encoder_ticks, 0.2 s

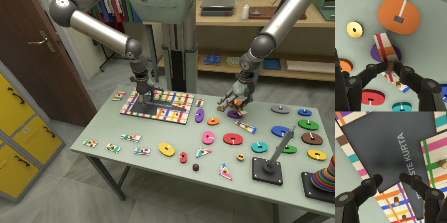R joints 85 4 -121 107 -61 -12 20, 348 5 841, -3 0 -100, -99 17 3, 26, tips 0 -23 145, 23 102 129, 0 21 147, -23 102 129. L joints 71 97 -115 127 -52 -23 43, 236 445 848, 0 0 -100, -37 93 0, 7, tips 0 12 144, 23 -89 140, 0 -12 146, -23 -79 144. Torso joints 821. Base. Camera 925 450 1478, -61 -35 -71, -42 90 -10
3013,2098,675,3262,1354,1914,2272,26,0,-23,145,23,102,129,0,21,147,-23,102,129,2861,3151,740,3488,1461,1790,2540,7,0,12,144,23,-89,140,0,-12,146,-23,-79,144,821,0,0,2048

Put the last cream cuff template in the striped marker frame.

3041,2105,655,3194,1385,1972,2052,26,0,-23,145,23,102,130,0,21,147,-23,102,130,2839,3043,753,3548,1428,1722,2474,0,0,5,141,23,-89,140,0,1,141,-23,-79,145,821,0,0,2048
